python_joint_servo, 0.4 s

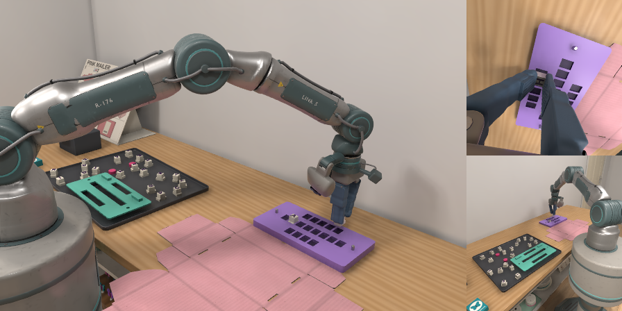R joints 23 63 55 0 62 -122, 705 -284 825, 0 0 -100, -99 -15 0, 15. Torso joints 145. Base. Camera -66 -869 1371, 55 74 -38, 81 -59 2
arm.servo_j([0.399, 1.105, 0.958, 0.000, 1.080, -2.125])
arm.gripper.move(0.015)
torso.move(0.145)
base.move(0.000, 0.000, 0.000)

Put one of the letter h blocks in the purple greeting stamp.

arm.servo_j([0.397, 1.099, 0.968, 0.000, 1.075, -2.122])
arm.gripper.move(0.000)
